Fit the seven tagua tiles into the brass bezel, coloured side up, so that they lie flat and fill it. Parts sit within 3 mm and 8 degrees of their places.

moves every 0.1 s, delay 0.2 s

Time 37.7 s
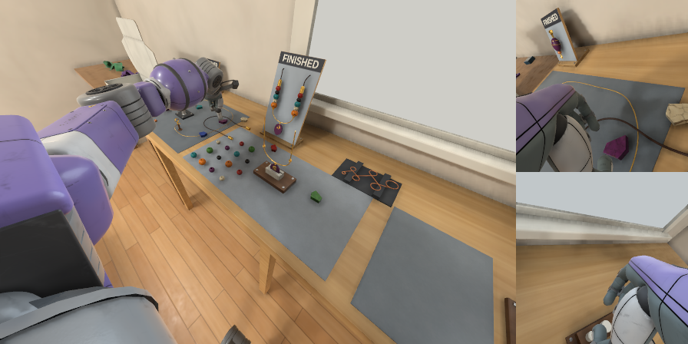C546 R663555226500600500599500489016t517525607i517569608m506543574r490540566e604519161 L460590421500600500523500403022t516478606i517428607m506456574r490459566e434539329 E540546

R500501500 L501505500t500499500e501498501
L504514501t500497499i500503499m500500499
L506518502t500499500i500500501m500500499
L504516501t500498500i500502500
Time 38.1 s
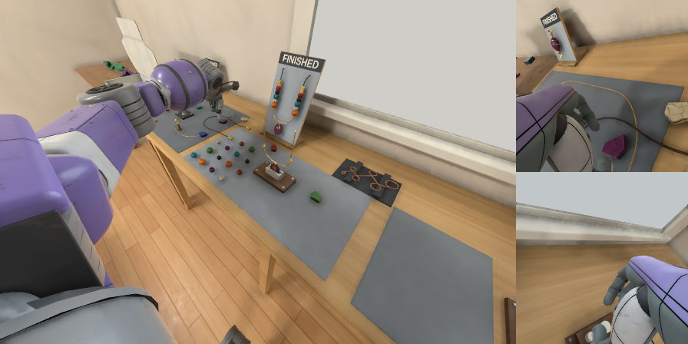C546 R663556226500600500599500489016t517525607i517569608m506543574r490540566e604519161 L461592421500600500523500403020t517477606i517428607m506456574r490459566e434539329 E540546

L501509500t500500501i500501501m500500501
L500503500t500499500i500502500m500500501
Lt501500500i500500501
hold
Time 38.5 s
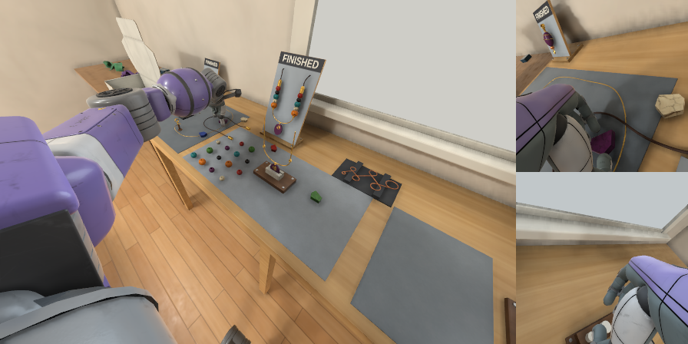C546 R663556226500600500599500489016t517525607i517569608m506543574r490540566e604519161 L462597422500600500523500403018t517476606i517430608m506456574r490459566e436541329 E540546

Lt501496500i501505500
hold
Lt500496500i500506500
Li500505500
Lt499501500i500503500
